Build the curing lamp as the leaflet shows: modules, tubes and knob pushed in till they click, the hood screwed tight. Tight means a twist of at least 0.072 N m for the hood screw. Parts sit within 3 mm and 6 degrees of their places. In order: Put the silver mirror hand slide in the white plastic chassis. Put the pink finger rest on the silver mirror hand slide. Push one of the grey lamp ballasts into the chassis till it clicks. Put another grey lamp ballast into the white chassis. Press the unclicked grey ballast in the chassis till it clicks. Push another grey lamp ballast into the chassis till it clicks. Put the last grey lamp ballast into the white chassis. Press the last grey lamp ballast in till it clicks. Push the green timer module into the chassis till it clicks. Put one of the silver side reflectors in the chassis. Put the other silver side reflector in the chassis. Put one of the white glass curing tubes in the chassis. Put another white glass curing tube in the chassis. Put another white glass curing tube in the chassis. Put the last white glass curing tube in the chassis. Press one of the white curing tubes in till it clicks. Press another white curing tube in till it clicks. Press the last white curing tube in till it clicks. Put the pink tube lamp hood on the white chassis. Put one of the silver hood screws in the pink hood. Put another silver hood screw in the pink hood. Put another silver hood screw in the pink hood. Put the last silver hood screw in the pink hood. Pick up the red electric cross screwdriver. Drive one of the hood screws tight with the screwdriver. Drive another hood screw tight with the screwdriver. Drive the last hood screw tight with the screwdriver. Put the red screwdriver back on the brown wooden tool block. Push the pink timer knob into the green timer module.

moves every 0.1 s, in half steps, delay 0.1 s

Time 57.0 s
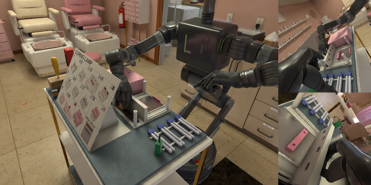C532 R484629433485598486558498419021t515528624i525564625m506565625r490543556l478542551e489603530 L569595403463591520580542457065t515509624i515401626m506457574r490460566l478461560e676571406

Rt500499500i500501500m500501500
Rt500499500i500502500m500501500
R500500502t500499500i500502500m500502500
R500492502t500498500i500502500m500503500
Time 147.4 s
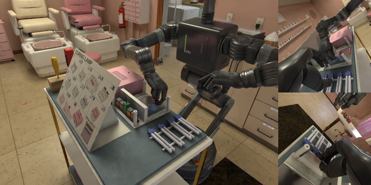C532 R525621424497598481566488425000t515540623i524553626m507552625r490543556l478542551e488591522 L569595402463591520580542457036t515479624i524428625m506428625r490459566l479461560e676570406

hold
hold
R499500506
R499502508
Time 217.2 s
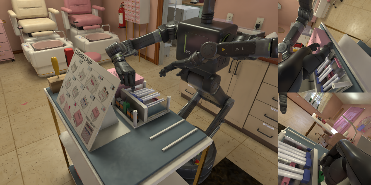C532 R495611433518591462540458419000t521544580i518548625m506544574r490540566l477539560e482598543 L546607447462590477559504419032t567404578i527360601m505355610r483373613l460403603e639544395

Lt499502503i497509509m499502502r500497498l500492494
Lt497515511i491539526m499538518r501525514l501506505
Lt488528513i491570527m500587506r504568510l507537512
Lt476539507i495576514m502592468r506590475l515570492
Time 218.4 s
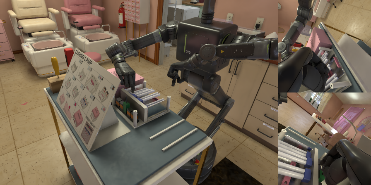C532 R495613433518591462540458419000t521544580i518548625m506544574r490540566l477539560e483599543 L545611446462590477559504419000t522455581i518452625m506456574r490460566l478461560e637545395

R500536500 L474572480
R502528502 L483564487
R505526506 L491552493
R507534509e503512510 L487528491
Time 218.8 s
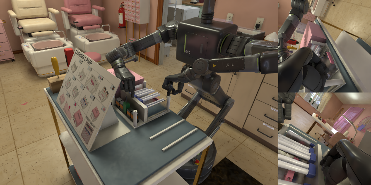C532 R495618433518590461540457419000t521544580i517548625m506544574r490540566l477539560e484602544 L540625442463590477559504419000t521456581i518452625m506456574r490460566l478461560e631554392

R511542507i500499500e503512510 L479510486
R514542505 L481496486
R514542503 L489492491
Ri501495498 L493490491i500501500
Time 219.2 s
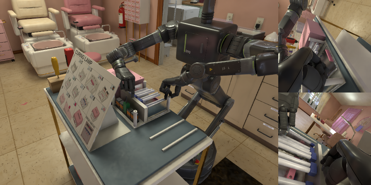C532 R495619434518589459539455420000t521544580i516553626m506544574r490540566l477539560e484603546 L536627441463590477558504419000t521456581i518453624m506456574r490460566l478461560e627555391

Ri501494498 L491490489500498500500
Ri501495498 L487492485
Ri501494498 L483494483i499497501e496504500
Ri501492498 L481494482i499497501e498510498
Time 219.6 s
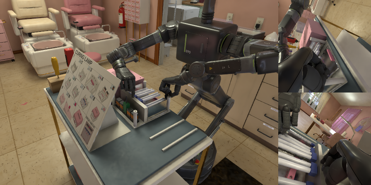C532 R495619434518589458539455420000t521544580i516554626m506544574r490540566l477539560e484603546 L536626440463590477559503419000t521456580i518456623m506456574r490460566l478461560e627554392

Ri501491497 L483494483e500510498
Ri502490497 L504496496i498495502
L523498510i498494502
Ri502490497 L523500514i498494502
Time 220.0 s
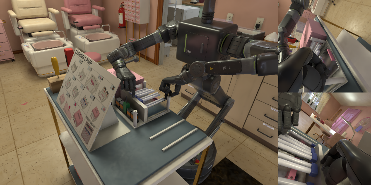C532 R495619434518589458539455420000t521544580i516553626m506544574r490540566l477539560e484603546 L537626440463590477559503419000t521456580i517453624m506456574r490460566l478461560e628556391

Ri502489496 Li499498501
Ri502487495 Li500501500
Ri502486495
Ri502488496
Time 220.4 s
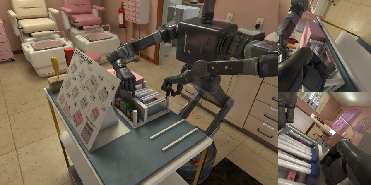C532 R496618434518589459539455420000t521544580i516552626m506544574r490540566l477539560e484603546 L539626442463590477559504419000t521456580i517451625m506456574r490460566l478461560e630558391

Ri502486495
hold
Ri502487495 L498500498
hold
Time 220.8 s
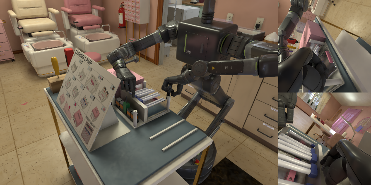C532 R496619433518589459539455420000t521544580i517550625m506544574r490540566l477539560e484603546 L539626442463590477559504419000t521456580i517453624m506456574r490460566l478461560e630558391

Ri503486495 L498500498
Ri503485494
Ri502485494
hold
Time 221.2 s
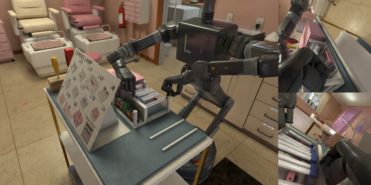C532 R496618433519589459539455420000t521544580i518548625m506544574r490540566l477539560e484603546 L539626441463590477559504419000t521456580i517453624m506456574r490460566l478461560e630558391

Ri501489495
hold
L494498505508498497500
L485496515525494494500
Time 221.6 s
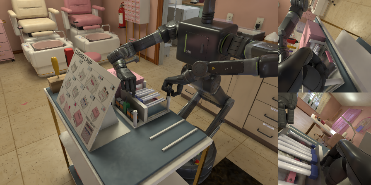C532 R496618433519589459539455420000t521544580i517547624m506544574r490540566l477539560e484603545 L539626442464591478560505420000t521456580i517453624m506456574r490460566l478461560e630557391

L476494522535490491500
L474492524541490489500
L476494524541490489500
L478494520539490489500
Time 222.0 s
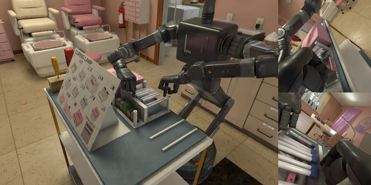C532 R496618433519589459539455420000t521544580i517547624m506544574r490540566l477539560e484603545 L535625447470595498565519426000t521456580i517453624m506456574r490460566l478461560e627558391

L477496512529492492500
L474498498514496495500
Ri502490496 L479498490
L485494491
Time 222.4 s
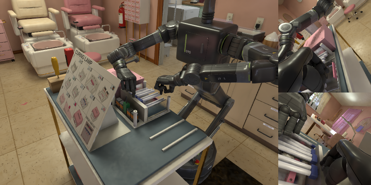C532 R496618433519589459539455420000t521544580i517547624m506544574r490540566l477539560e484603545 L531624449474596513569527433000t521456580i517453624m506456574r490460566l478461560e624562390

L491492493
L489492491
Ri501490496 L485494489
L481494486500498502500
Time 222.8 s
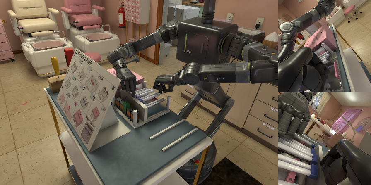C532 R496618433518589459539455420000t521544580i517548624m506544574r490540566l477539560e484603545 L530623448475596513569527433000t521456580i518456623m506456574r490460566l478461560e623563390

Ri502491496 L479494484i499496501
L477494482
L489494491e502488500
Ri501491496 L512496505i499493503
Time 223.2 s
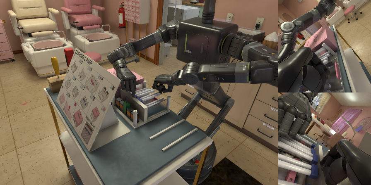C532 R496618433518589459539455420000t521544580i517548625m506544574r490540566l477539560e484603546 L529623448476596514569527433000t521457581i518459622m506456574r490460566l478461560e623564390

Ri501492497 L521498514i499492503
Ri501492496 L517500513i499493502
Ri502489495 L506500504i499498500
Ri502489495 Li500501500
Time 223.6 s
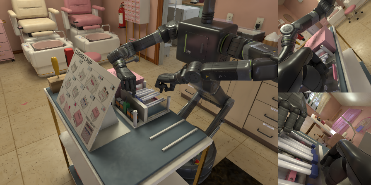C532 R496618434519589459539455420000t521544580i517551625m506544574r490540566l477539560e484603546 L532622450474596513569528434000t521456580i517451625m506456574r490460566l478461560e625561390

hold
Ri502488495 Li500499500
Ri502487495
L496502498
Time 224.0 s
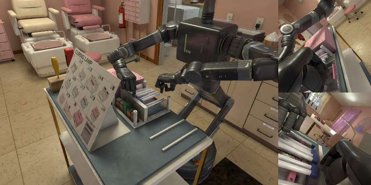C532 R496618433519589459539455420000t521544580i517551625m506544574r490540566l477539560e484603546 L532623450474596513569528434000t521456580i517452624m506456574r490460566l478461560e625561390

Ri502487495 Li500501500
Li500502500
Ri503486494 L498500498i500501500
Li500499500
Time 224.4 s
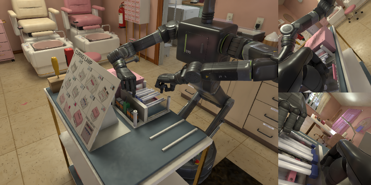C532 R496618433519589459539455420000t521544580i517550625m506544574r490540566l477539560e484603546 L532623450474596513569528434000t521456580i517453624m506456574r490460566l478461560e625561390

hold
hold
Ri496486494 Li500498501
L498500504500500502500i500498501
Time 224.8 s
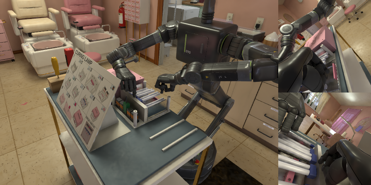C532 R496618433519589459539455420000t521544580i524549625m506544574r490540566l477539560e484603545 L532623449474596513569528434000t521456580i518454624m506456574r490460566l478461560e625561390

Ri497486494 L486504519501498510500
Ri498487494 L477508534503496516500e472492502
Ri500488495 L475510540504496518500e472512500
L477508538506498519500
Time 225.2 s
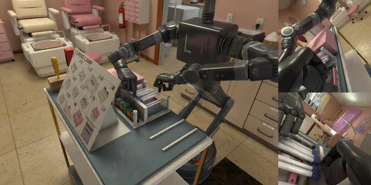C532 R497618433519589459539455420000t521544580i520547624m506544574r490540566l477539560e484603545 L529624455465593514568535435000t521456580i518453624m506456574r490460566l478461560e620561391

Ri500488495 L476504520505498514500
L476502498
L479498486
Ri502489495 L483494487
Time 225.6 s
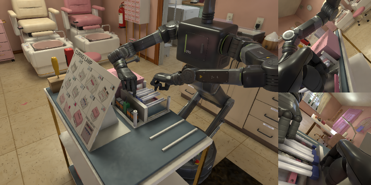C532 R497618433519589459540455420000t521544580i517547624m506544574r490540566l477539560e484603546 L524624457459590515566541437000t521456580i518453624m506456574r490460566l478461560e618566390

L487494493i499499500
L487494491
L485494489i499497501e488466505
L479494484i499497501e477452510
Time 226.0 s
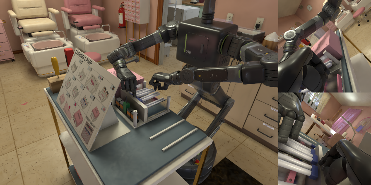C532 R496618433518589459539455420000t521544580i521546624m506544574r490540566l477539560e484603545 L524623457459590516566541437000t521457580i518457623m506456574r490460566l478461560e617564391

Ri499489495 L475494482e475448512
L475494482i499494502e479456510
Ri500490495 L489496491i498492503e502508500
Ri502489495 L510500505498500502500i498491503e533566487
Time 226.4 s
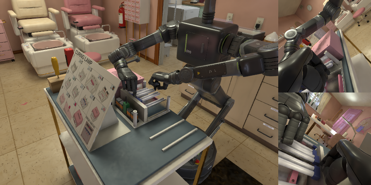C532 R497618434518589459540455420000t521544580i517546624m506544574r490540566l477539560e484603545 L523622457460590516566541437000t521457581i518459622m506456574r490460566l478461560e614555392

L523504510i498491503e548580484
Ri498491495 L519504510i498491503e529546492
Ri498494497 Li499497501e508514499
Ri499495497 Li500499500
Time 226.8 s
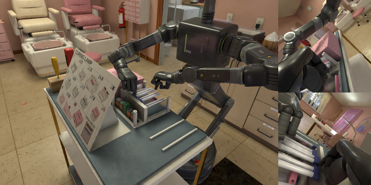C532 R498618433519589460540455420000t521543581i518544623m506544574r490540566l477539560e484603546 L526623458459590515565541436000t521456580i517450625m506456574r490460566l478461560e620567390

Ri499496498 Li500502499
Ri500494497
Ri501492496 Li500502500
Li500502499
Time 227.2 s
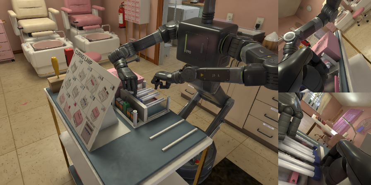C532 R498618434519589459540455420000t521544580i517547624m506544574r490540566l477539560e484603546 L526623459459590515565541436000t521456580i517452624m506456574r490460566l478461560e620567390

Ri500493496 L494502496i500501500
Ri500493497
Ri500494498 Li500499501
Ri500493497
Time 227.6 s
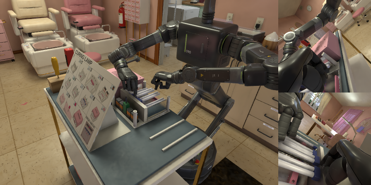C532 R498618434519589459540455420000t521544580i517547624m506544574r490540566l477539560e484603546 L526623459459590515565541436000t521456580i517453624m506456574r490460566l478461560e620567390

Ri500493497
Ri501492497
Ri500493497
Ri501492497
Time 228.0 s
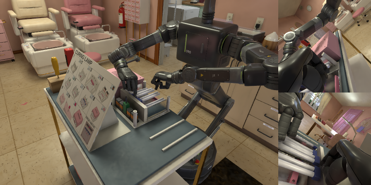C532 R498618434519589459540455420000t521544580i517546624m506544574r490540566l477539560e484603546 L526623459459590515565541436000t521456580i518454624m506456574r490460566l478461560e620567390

Ri499494498
L496502500500498500500
Ri499495498 L487510513501498506500
Ri500494497 L475522532505500516500
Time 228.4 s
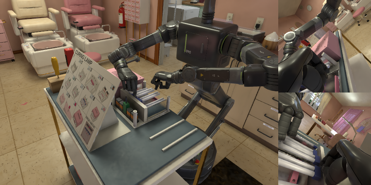C532 R498618434519589460540455420000t521544580i517546624m506544574r490540566l477539560e484603546 L526623459458590515566541437000t521456580i518454624m506456574r490460566l478461560e620568390

L469530539506500521500
L469528538506498521500
L470518518505498514500
Ri499497499 L472508496
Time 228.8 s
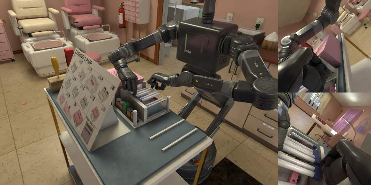C532 R498618434519589460540455420000t521544580i518545623m506544574r490540566l477539560e484603546 L520628467447583518560552439000t521456580i518454624m506456574r490460566l478461560e618588392

L477498486
Ri498497499 L485494491
L489494491
Ri498497499 L487496489
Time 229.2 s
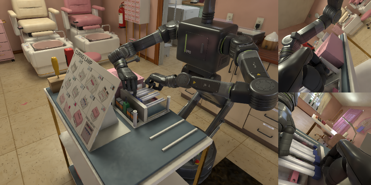C532 R498618434519589460540455420000t521544580i517547624m506544574r490540566l477539560e484603546 L517627466446582519559553439000t521456580i518455624m506456574r490460566l478461560e616590393

L483496485
L479496482i499497501
Ri498497499 L478496478
L478498478i498492503
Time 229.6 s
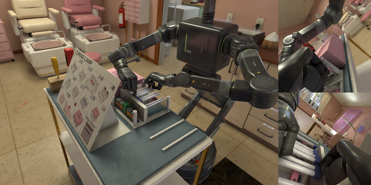C532 R498619434519589459540455420000t521544580i517548625m506544574r490540566l477539560e484603546 L516626466446582520559553439000t521457580i518458622m506456574r490460566l478461560e614587392

L497500492i498491503
L522504506
L525504510i498491503
Li499497501
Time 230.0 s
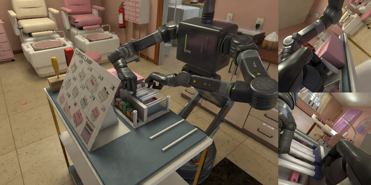C532 R497618434519589459540455420000t521544580i517547624m506544574r490540566l477539560e484603546 L518626467446582518559553439000t521456580i517450625m506456574r490460566l478461560e616589392

L502500500i500502499
Li501504499
Ri498498499
hold
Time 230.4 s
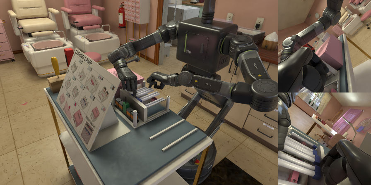C532 R497618434519589459540455420000t521544580i517547624m506544574r490540566l477539560e484603546 L519626467446582518559553439000t521456580i517451625m506456574r490460566l478461560e618591393

Ri498498498
L498502498
hold
Ri496501500
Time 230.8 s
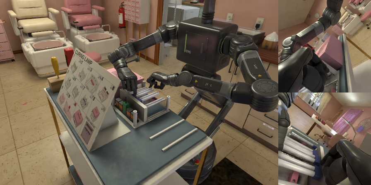C532 R497618434519589459540455420000t521544580i517549624m506544574r490540566l477539560e484603546 L519626468446582518559553439000t521456580i517452625m506456574r490460566l478461560e618591393

Ri498496499
hold
hold
Ri498498499
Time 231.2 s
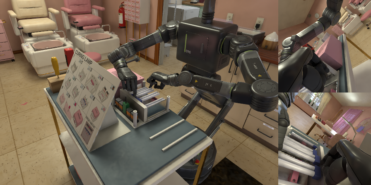C532 R497618434519589459540455420000t521544580i517548625m506544574r490540566l477539560e484603546 L519626468446582518559553439000t521456580i517452625m506456574r490460566l478461560e618592393

Ri498497499
hold
Ri498496499
Ri499496498
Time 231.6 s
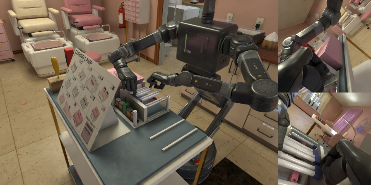C532 R497618434519589459540455420000t521544580i517548625m506544574r490540566l477539560e484603546 L519626468446582518559553439000t521456580i517452625m506456574r490460566l478461560e618592393

R492538495 L498500498
R485528491508498501500i499495498 L502494500
R479510488i498497499 L504480502
R481482490 L506454502
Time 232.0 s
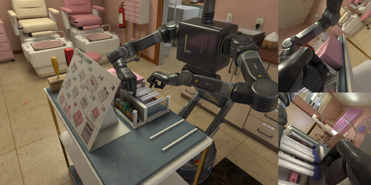C532 R496618433520590461541456420000t521544580i517548625m506544574r490540566l477539560e484602545 L520626468446582518559553439000t521456580i517452625m506456574r490460566l478461560e618592393

R490456499504506494500i499496498 L504434500504498498500
R495440508504518478500 L505428492515490493500
R494450518507530464500i499502501 L504438482527482488500
R494468520510536455500i500502501 L500458472540474483500
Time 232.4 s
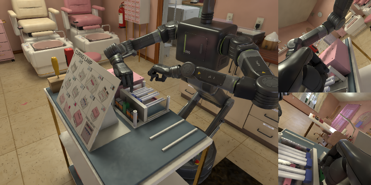C532 R494610433525589463530456415000t521544580i518544623m506544574r490540566l477539560e483599544 L520613466447582522564555446000t521456580i517452625m506456574r490460566l478461560e619585391

R493478517512536453500e493494536 L493474461546470480500e530508501
R491484517512538451500i500501500 L490484455550468478500
R490484519512538451500 L492484455548468478500
R492486519510538451500 L492486455548468478500
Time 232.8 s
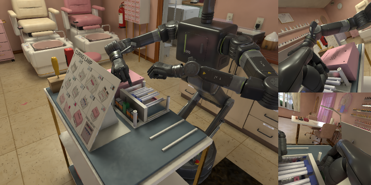C532 R493606437544581460491460409000t521544580i518547624m506544574r490540566l477539560e481597551 L519608459453580538580557480000t521456580i517452625m506456574r490460566l478461560e625586391

R492484519510538451500i500499500 L492484455548468478500
R492486521512538451500i500498500 L494484457548468480500
R492486521512538453500i500499500 L494484457548468480500
R492484519512538451500i500501500 L494484457548468478500
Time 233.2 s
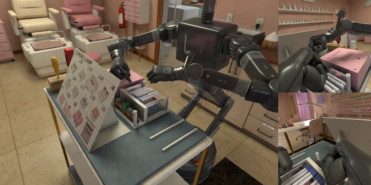C532 R491602441559564451451479415000t521544580i517546624m506544574r490540566l477539560e480596562 L517604449454569556588541522000t521456580i517452625m506456574r490460566l478461560e631591392

R494484520510538451500e495480532 L493486459548468478500
R494486520510538451500e497484532 L493486459548468478500
R494484522512538451500 L494486457548468478500
R496486522512538451500i500502501 L496484457548468480500
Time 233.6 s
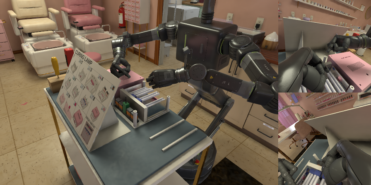C532 R490599444563549440430503429000t521544580i518546624m506544574r490540566l477539560e480593567 L516601442451557566586518548000t521456580i517452625m506456574r490460566l478461560e632592393

R496486520512538451500 L495484459548468480500
R496486520512538451500 L495484459548468478500e500494498
R496484520510538451500 L495484461548468478500e498490498
R496484522510538451500 L495484459548468478500
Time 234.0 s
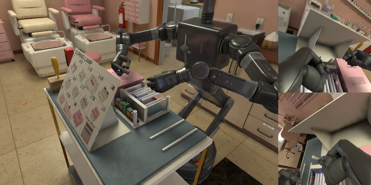C532 R489595447559533426420534451000t521544580i518548624m506544574r490540566l477539560e480592571 L514597433443541571573485567000t521456580i517452625m506456574r490460566l478461560e633593393

R498484522512538453500 L495484461548468478500
R498484520512536453500 L495484461548468478500
R499486514509530463500 L495484463546468480500
R499490508504516478500 L495484463546470480500
